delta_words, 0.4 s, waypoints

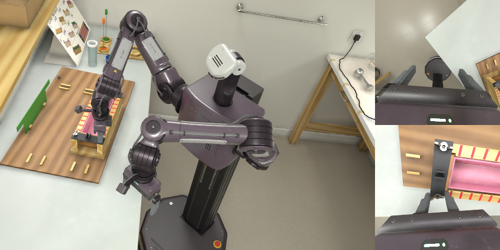R -179 1143 1046, 0 100 0, -10 0 100, 37. L 14 953 628, 0 100 0, -75 0 66, 110. Base. Camera 1280, 12 69 71, 99 -17 0

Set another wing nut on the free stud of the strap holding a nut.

R down 6 cw 1 close 37 L right 0 tipaway 0 B499500500
